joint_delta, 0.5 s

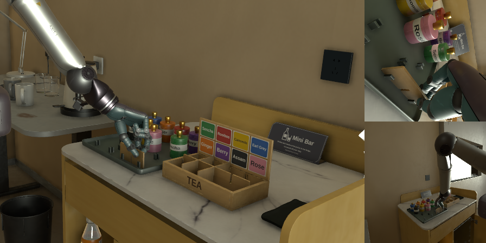R joints -54 64 -42 118 29 -13 -1, 500 10 43, 0 -50 -87, 100 0 0, 0, tips 15 39 124, 24 53 126, 5 53 125, -9 40 58, -20 38 54. Torso joints 732. Base. Camera -142 -871 417, 65 72 -25, 75 -66 5

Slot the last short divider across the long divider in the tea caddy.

R540402506543408466454500t503520492i497489496m500492496r500500500l500501500 B500500500
